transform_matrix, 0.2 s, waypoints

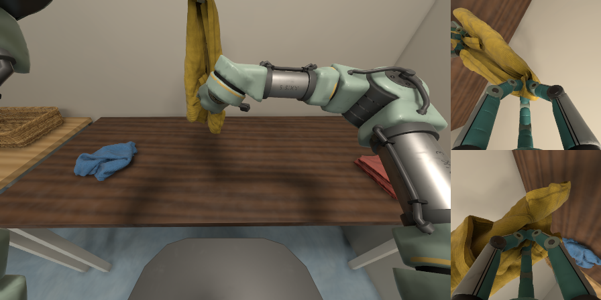R 611 55 1085, 82 28 -50, -52 73 -44, 0, tips 0 -6 147, 5 4 148, -8 6 148. L 613 59 1350, 75 25 -61, 12 86 50, 4, tips 0 7 147, 7 -6 146, -10 -8 146. Base. Head 0 40. Camera 111 -1 1292, 76 0 -65, 0 -100 0
right matrix: -0.248 -0.519 0.818 0.611 -0.620 0.734 0.277 0.055 -0.744 -0.439 -0.504 1.085; gripper: 0.000; thumb: 0.000 -0.006 0.147; index: 0.005 0.004 0.148; middle: -0.008 0.006 0.148
left matrix: -0.652 0.118 0.749 0.613 0.445 0.859 0.252 0.059 -0.614 0.497 -0.613 1.350; gripper: 0.004; thumb: 0.000 0.007 0.147; index: 0.007 -0.006 0.146; middle: -0.010 -0.008 0.146
base: 0.000 0.000 0.000
head: 0.000 0.699

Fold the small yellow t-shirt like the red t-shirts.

right matrix: -0.206 -0.564 0.799 0.581 -0.671 0.676 0.304 0.025 -0.712 -0.474 -0.518 1.095; gripper: 0.053; thumb: 0.000 0.028 0.121; index: -0.034 -0.019 0.106; middle: 0.032 -0.018 0.107
left matrix: -0.558 0.371 0.742 0.608 0.573 0.819 0.022 0.069 -0.600 0.437 -0.670 1.340; gripper: 0.042; thumb: 0.000 -0.026 0.122; index: -0.029 0.017 0.110; middle: 0.025 0.015 0.112
head: -0.003 0.699
